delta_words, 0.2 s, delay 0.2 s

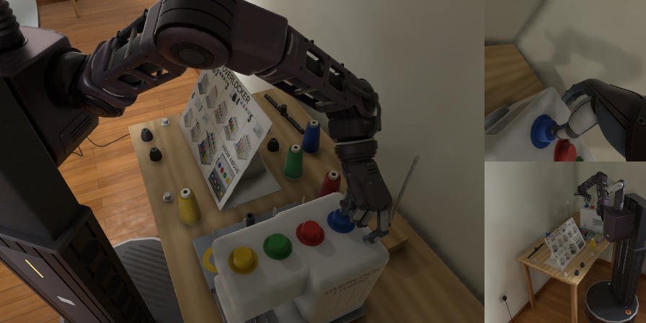R 183 485 325, -19 97 -15, 49 -4 -87, 47, tips 11 10 104, 20 70 105, 5 70 105, -8 34 55, -18 33 50. Base. Camera 769, -2 72 70, 100 2 0

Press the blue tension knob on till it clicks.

R left 7 up 18 away 5 tipnear 1 ccw 3 open 7t507494501i500502500m500502500r500500500l500500500 B500500500
